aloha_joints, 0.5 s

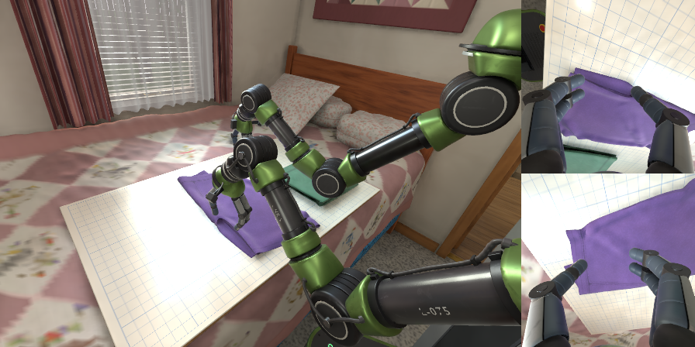R joints 10 34 94 -16 -91 -160, 664 -359 170, 0 0 -100, -81 59 0, 59, tips 0 -39 146, 12 37 147, -12 38 147. L joints -31 25 104 -13 -90 -165, 567 -42 137, 0 0 -100, 98 -20 0, 66, tips 0 42 146, 12 -41 147, -12 -42 147. Torso joints 472. Base. Camera 347 438 614, 24 -82 -53, -94 -33 9
[-0.539, 0.434, 1.809, -0.219, -1.572, -2.879, 0.52, 0.000, 0.042, 0.146, 0.012, -0.041, 0.147, -0.012, -0.042, 0.147, 0.182, 0.593, 1.648, -0.280, -1.592, -2.793, 0.47, 0.000, -0.039, 0.146, 0.012, 0.037, 0.147, -0.012, 0.038, 0.147, 0.472, 0.000, 0.000, 0.000]

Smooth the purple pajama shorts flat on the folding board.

[-0.539, 0.434, 1.808, -0.219, -1.572, -2.879, 0.52, 0.000, 0.042, 0.146, 0.012, -0.041, 0.147, -0.012, -0.041, 0.147, 0.183, 0.619, 1.600, -0.280, -1.568, -2.780, 0.47, 0.000, -0.039, 0.146, 0.012, 0.038, 0.147, -0.012, 0.038, 0.147, 0.472, 0.000, 0.000, 0.000]
